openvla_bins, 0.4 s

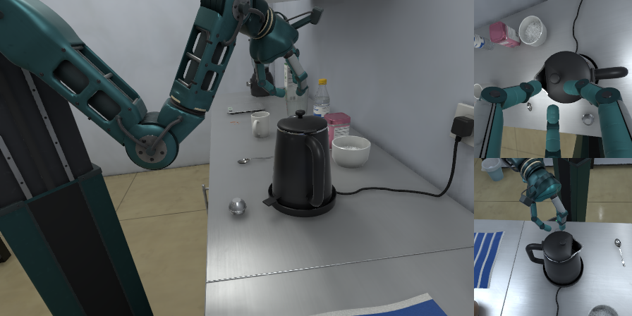R 123 -161 601, 47 61 64, -43 79 -43, 36, tips 0 -27 152, 22 13 153, -22 13 152. Camera 436, -10 -90 -43

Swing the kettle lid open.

138 141 143 128 128 128 62 128 128 128 128 128 128 128 128 128
